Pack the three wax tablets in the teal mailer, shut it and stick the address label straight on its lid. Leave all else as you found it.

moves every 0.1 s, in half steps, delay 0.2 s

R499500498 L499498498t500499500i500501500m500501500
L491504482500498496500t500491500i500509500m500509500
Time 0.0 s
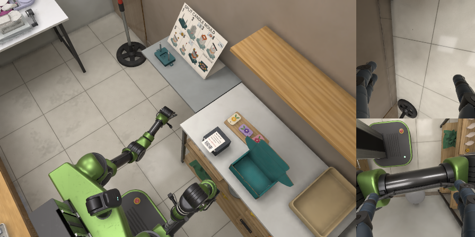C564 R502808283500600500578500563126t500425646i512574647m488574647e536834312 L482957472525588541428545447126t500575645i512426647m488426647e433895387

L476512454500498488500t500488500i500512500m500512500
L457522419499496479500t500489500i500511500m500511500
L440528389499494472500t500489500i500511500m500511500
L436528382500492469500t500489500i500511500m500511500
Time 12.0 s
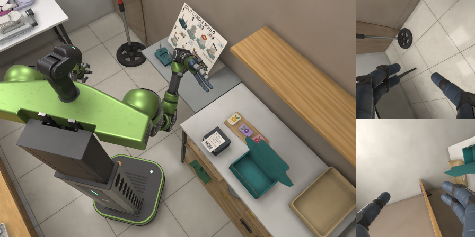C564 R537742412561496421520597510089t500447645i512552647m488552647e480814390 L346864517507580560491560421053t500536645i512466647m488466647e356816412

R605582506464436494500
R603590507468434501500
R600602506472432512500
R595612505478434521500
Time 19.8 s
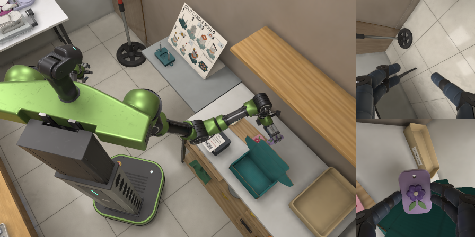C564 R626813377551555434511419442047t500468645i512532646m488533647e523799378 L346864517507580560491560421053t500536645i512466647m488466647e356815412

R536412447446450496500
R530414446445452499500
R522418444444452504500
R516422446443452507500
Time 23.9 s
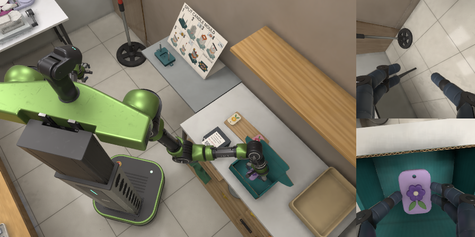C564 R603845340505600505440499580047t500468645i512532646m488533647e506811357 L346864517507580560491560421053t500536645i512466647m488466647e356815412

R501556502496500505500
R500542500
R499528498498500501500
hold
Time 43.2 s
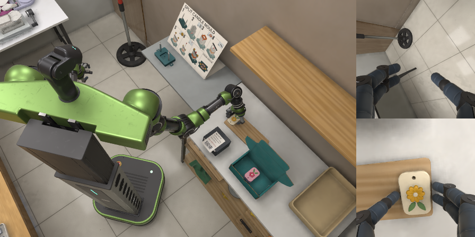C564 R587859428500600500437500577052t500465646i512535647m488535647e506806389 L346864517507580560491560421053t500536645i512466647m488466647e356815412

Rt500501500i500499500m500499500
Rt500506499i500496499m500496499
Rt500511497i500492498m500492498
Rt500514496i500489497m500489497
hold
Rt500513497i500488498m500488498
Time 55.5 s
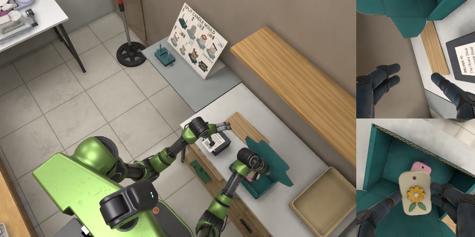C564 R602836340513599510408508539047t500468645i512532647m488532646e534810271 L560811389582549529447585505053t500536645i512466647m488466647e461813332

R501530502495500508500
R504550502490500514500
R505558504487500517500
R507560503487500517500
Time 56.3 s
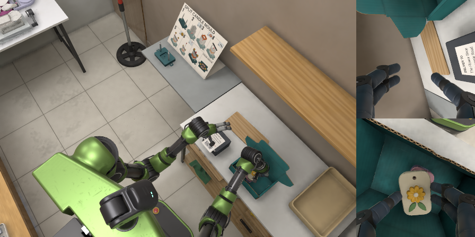C564 R603849341501600501408501538047t500468645i512532647m488532646e538807275 L560811389582549529447585505053t500536645i512466647m488466647e461813332

hold
hold
hold
R500496500t500509498i500491498m500491498
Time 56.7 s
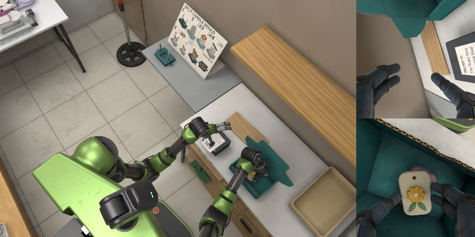C564 R604852341501600500408501538047t500468645i512532647m488532646e539807276 L560811389582549529447585505053t500536645i512466647m488466647e461813332

R497492499t500503500i500497500m500497500
R497486499t500499500i500501500m500501500
R497480499t500498500i500502500m500502500
R499466498t500497500i500503500m500503500
R501448497504504502500t500496500i500504500m500504500
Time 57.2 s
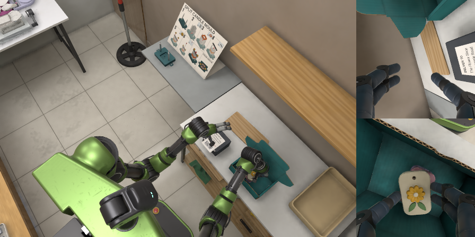C564 R603850341501600501408501538050t500466645i512533647m488533647e539807276 L560811389582549529447585505053t500536645i512466647m488466647e461813332

R499436491516514507500t500494500i500505500m500505500
R497434483532526513500 L501498494
R494454478544536518500 L517494478498498497500
R492478476550542521500 L539486457497494495500
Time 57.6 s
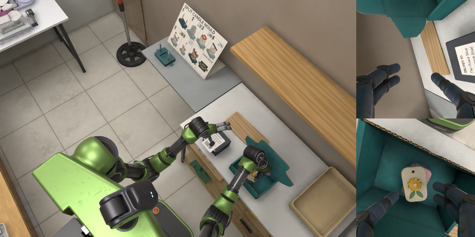C564 R603842340499600506409497542059t500461645i512538647m488538647e540806276 L560811389582549529447585505053t500536645i512466647m488466647e461813332

R491496477552546524500 L564478432495492491500
R492502479551548525500 L581474414492490491500
R493500481550550528500 L588470403491488489500
R494498483548550529500 L591470399489486490500
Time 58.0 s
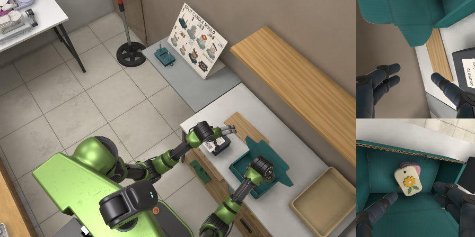C564 R602838337492593536424471558062t500460645i512539647m488539647e539810268 L568809382582547531450587501053t500536645i512466647m488466647e464813330

R496492486547550530500 L591468399489488490500
R500488488543550532500 L589468400489488490500
R505482492540550534500 L590468402489488490500
R507480493538550538500 L588468403489488490500
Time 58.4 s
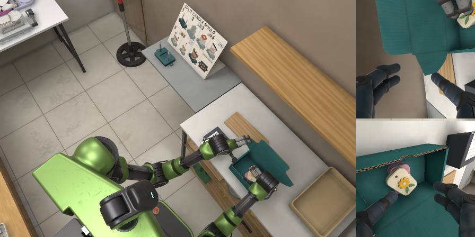C564 R602837336492577563451442565062t500460645i512539647m488539647e537813259 L584804365582545535455589492053t500536645i512466647m488466647e474809327

R511478495537550541500 L578472414490490492500
R514480496535550544500 L560478430493492493500
R518482498531548547500 L535484457
R520482497531546549500 L513492480
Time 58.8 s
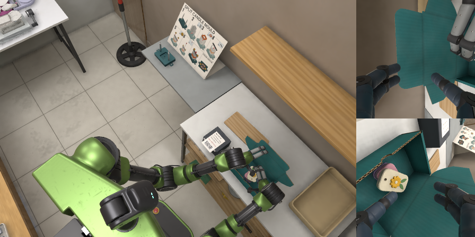C564 R604833335499557582492418557062t500460645i512539647m488539647e536815253 L601799348582542539461591483053t500536645i512466647m488466647e487802320

R520486495529546550500
R518488491528544553500
R516494488525542555500
R513498483526540557500
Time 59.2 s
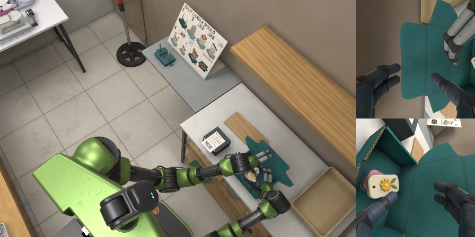C564 R608831335507545589527413542062t500460645i512539647m488539647e537815251 L603798346582542539462591482053t500536645i512466647m488466647e489801319

R511502479524538558500
R508504474524538558500
R506504472523536561500
R504506469522534562500
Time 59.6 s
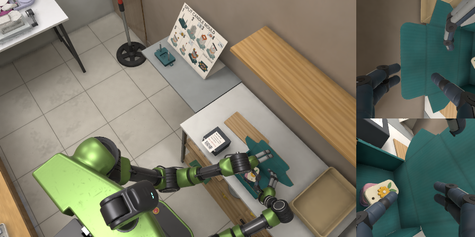C564 R611830331516535592567427516062t500460645i512539647m488539647e536816247 L603798346582542539462591482053t500536645i512466647m488466647e489801319

R505506466522532562500
R505508462521528565500
R505506459519526566500
R505504459518522567500
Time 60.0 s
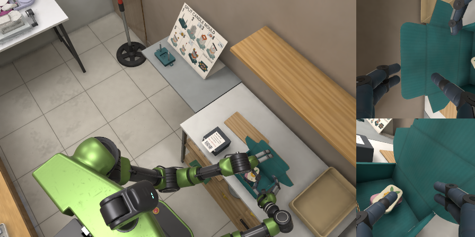C564 R612832326522531592590457493062t500460645i512539647m488539647e534816244 L603798346582542539462591482053t500536645i512466647m488466647e489801319

R505500462515518559500
R503498467513512548500
R502498480507506531500
hold
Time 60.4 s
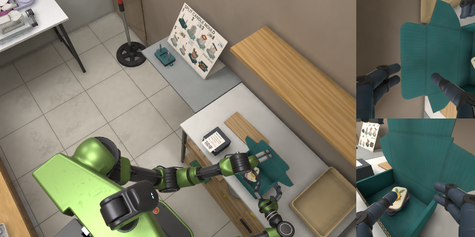C564 R614832319522531592598490480062t500460645i512539647m488539647e535816243 L603798346582542539462591482053t500536645i512466647m488466647e489801319

R499498498
hold
hold
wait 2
L496496500
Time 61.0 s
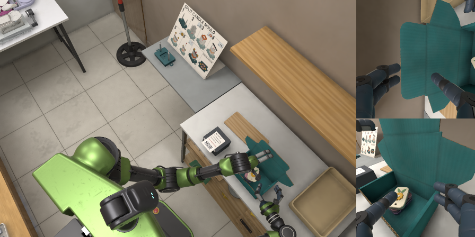C564 R614832318520531593598500478062t500460645i512539647m488539647e536816242 L603798346582542539462591482053t500536645i512466647m488466647e489801319

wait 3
R496500500t500504500i500496500m500496500 L502500503
R495504503t500512500i500488500m500488500 L507500507
R493510504t500512500i500488500m500488500 L513500513
R494512506t500512500i500488500m500488500 L517502516
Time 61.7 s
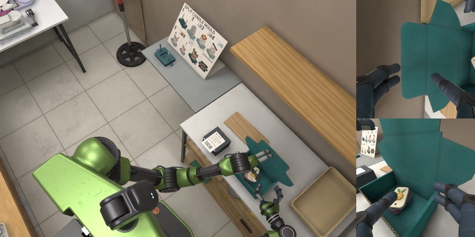C564 R614833318520531593598500478058t500462645i512537647m488537647e535816242 L603798346582542539462591482053t500536645i512466647m488466647e489801319

R494514506502502499500t500512500i500488500m500488500 L519502519
R494514506t500502499i500497499m500498499 L520500518
R491514505t500507498i500494498m500494498 L520500518
R491512505t500501500i500499500m500499500 L520502518
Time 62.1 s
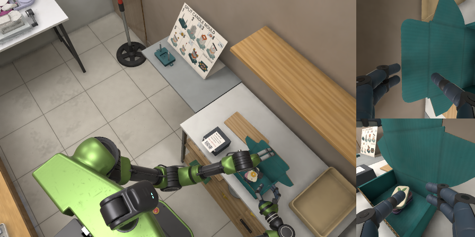C564 R613835319521531593598500478031t500476645i512524647m488524647e535816242 L606799348582542539462591482053t500536645i512466647m488466647e491800320

R491512505t500505499i500496499m500495499 L519502519
R494512506t500508498i500493499m500493499 L518504517
R495510503t500501501i500498501m500499501 L517508516
R497510502t500500501i500500501m500500501 L513510513
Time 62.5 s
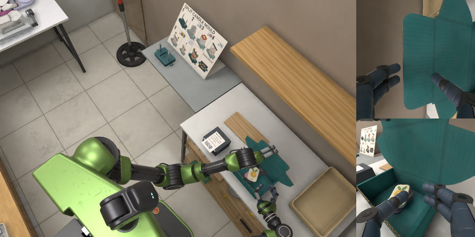C564 R613837320521530593597500478023t500480644i512520646m488520646e534817242 L610799352582542539462591482053t500536645i512466647m488466647e493797322

R497508499t500504499i500496499m500496499 L508514509
R497508499t500498501i500501500m500501500 L503516505499498498500
R497508499 L501518502
R498508501 L498518501
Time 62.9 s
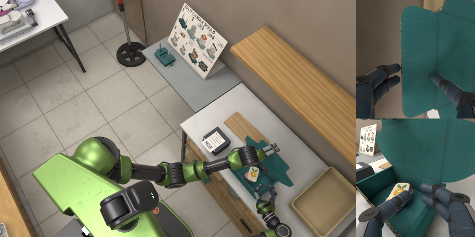C564 R612840320521530593597500478014t500485644i512515646m488516646e534817242 L613801354582542539462591482053t500536645i512466647m488466647e495796323

R498508501m500501501 L497514499
L497514499502500496500
R496504500 L492514498508500483500
L488516496514500470500
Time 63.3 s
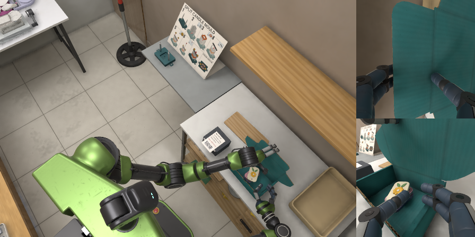C564 R612841320521530593597500478019t500481645i512518646m488517646e534817242 L613804354582541539463591482053t500536645i512466647m488466647e494797323

Rm500502501 L481518493520500457500
L480520494523500450500
R498504501 L480522494526500446500
L481526495526500446500i500504500
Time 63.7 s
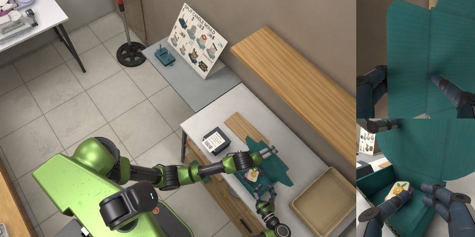C564 R612841320522530593597500478020t500481645i512518646m488517647e534817242 L612806354588523542480597490055t500536645i512463647m488465647e483805320

Rm500502500 L481532495523500450500t500498500i500503499m500503499
L480540494519502458500t500495499i500506499m500506499
L470554481510502478500
L458570470499502498500
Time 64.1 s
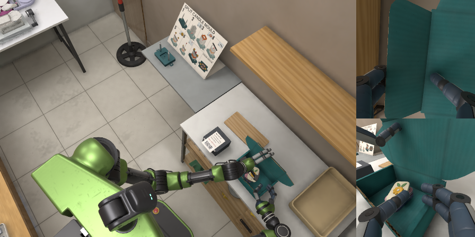C564 R612841320521530593597500478020t500481645i512518646m488517646e534817242 L610809352590494544506600503055t500534645i512461647m488462647e474810318

L457570472492500517500t500505501i500504500m500503500
Rm500503501 L467558481486500527500i500504500m500502500
L480546491484500531500m500503500
Rm500503502 L488542496484500531500i500507500m500506500
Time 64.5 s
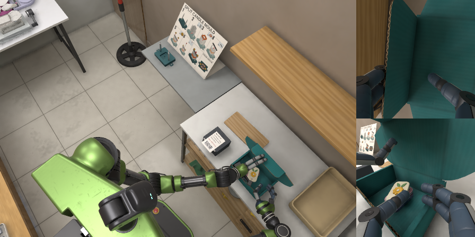C564 R612841320521530593597500478020t500481645i512518646m488518646e534817242 L604819348590489543510599505053t500532645i512462647m488462646e466814316

L494530499490500522500m500507500
R497500499 L494518499494500513500i500507500m500508500
R501484494 L485504491i500507499m500509499
R505462490 L471494480i500507499m500510499
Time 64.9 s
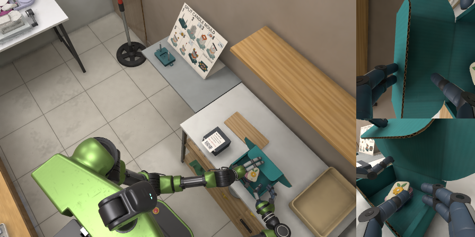C564 R612841320521530593597500478020t500481645i512518646m488518647e534817242 L602825347590505543496600498057t500535645i512463647m488461647e467813316

R513440483 L454486467m500510499
R514428482502504499500m500499499 L440480464496500500500i500505499m500509499
R520438490507522496500m500498499 L434484489479502497500m500508499
R526454500514540492500 L437494523458506493500i500502500m500505500
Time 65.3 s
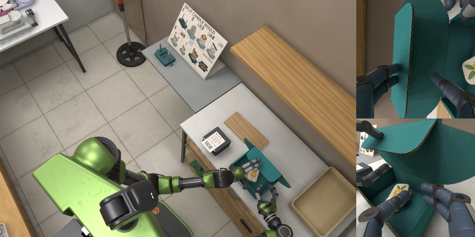C564 R614836319521531593597500478021t500481645i512518646m488520648e535817242 L598824344590508543493600496052t500535645i512467646m488465647e464814315

R538474500520546487500 L449498550443508488500i500498501
R552482489525540487500 L465498562434510484500i500496501m500502500
R571482466526508489500 L478498563433510483500i500496500
R585476447524476492500 L483498564431512484500m500501499
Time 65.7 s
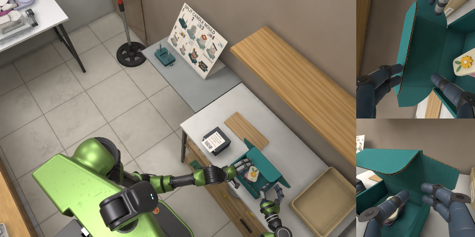C564 R619827317538524589592499461020t500481645i512518646m488519647e530818241 L588823345591512539496597477049t500535645i512470646m488469647e454817316

R579474449518456496500 L485498563433512483500m500498500
R560478463512456497500 L485498563433512483500m500496500
R529484482506472499500 L482500563433512483500m500496500
L479498565431512484500m500497500
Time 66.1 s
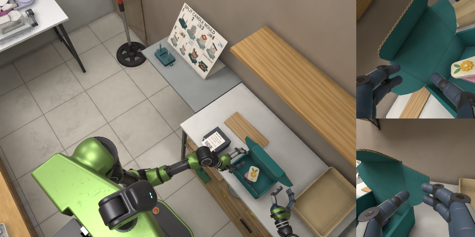C564 R632824311535509593594500465020t500481645i512518646m488518647e544814241 L585823356595516527503580441050t500535645i512466646m488470646e452817321

L480496566431514484500
L484494566432514486500
L491496565433514487500
L497496563434514489500
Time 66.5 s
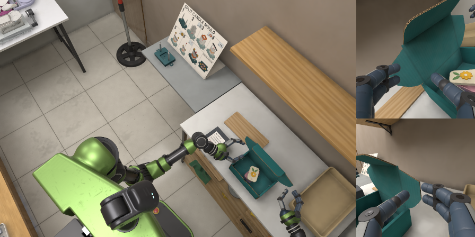C564 R636822309523506597597500477020t500481645i512518646m488518647e555809241 L582823366598515514504550413052t500535645i512466646m488466646e454816327

L498496558442514489500
L499494548453512492500
L497496530471508495500
hold
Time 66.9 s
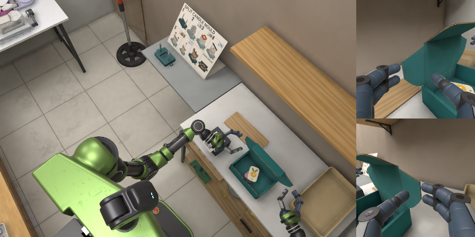C564 R636822309523506597597500477020t500481645i512518646m488518647e554809241 L581823378600509499498509400052t500535645i512466646m488466646e462811340

hold
hold
R504498507500498500500 L506498501t500496500i500504500m500504500
R509498515 L515498505t500488500i500512500m500512500
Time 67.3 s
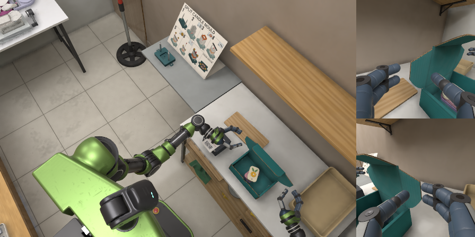C564 R636822309523506597597500477020t500481645i512518646m488518647e554809241 L581822381600507496496500400052t500535645i512466646m488466646e463810342

R517498524 L527498509
R519498531498500501500 L535498511t500488500i500512500m500512500
R518496533 L537498507t500497499i500502499m500502499
R509498534 L536496501t500489497i500509498m500509498
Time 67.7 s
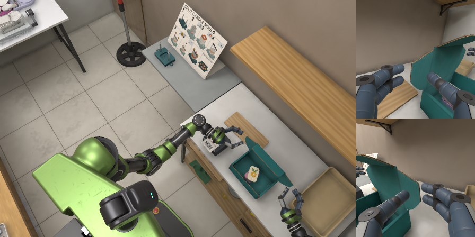C564 R637822311522506597598500478020t500481645i512518646m488518647e557808242 L583822382600507496496500400034t500526645i512475646m488475646e465809343

R498496532 L527498490t500498500i500502500m500501500
R486498527 L520496483t500491497i500508498m500508498
R480496524 L516498476t500502502i500500501m500500501
R478498521500502500500 L513498475500496500500t500497500i500502500m500502500
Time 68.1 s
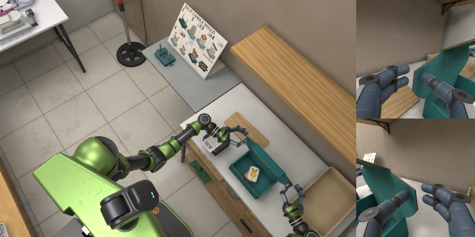C564 R640822317522507597598500478020t500481645i512518646m488518647e560806244 L590822382600507496496500400018t500517644i512482645m488482645e470806346

R478498514500518500500 L504500476500480500500t500492497i500506498m500506498
R475500506500538500500 L495500477500462500500t500503501i500498501m500499501
R471500499500552500500 L489498474499448498500t500506502
R470496497499558498500 L487496475499444498500t500509503i500495502m500496502
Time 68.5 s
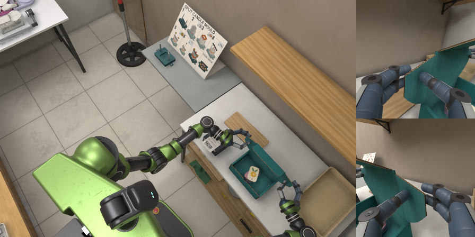C564 R637822321524507597597500475020t500481645i512518646m488518647e556808245 L593822379600507499499500400011t500513643i512486645m488485645e470807343

R471496499501556497500 L488498477499444498500t500506502i500498501
R474498504502554499500 L494498478500446500500
R479500504502550499500m500497499 L495500480500450500500
R482500504500544500500 L497498480502456499500m500503499
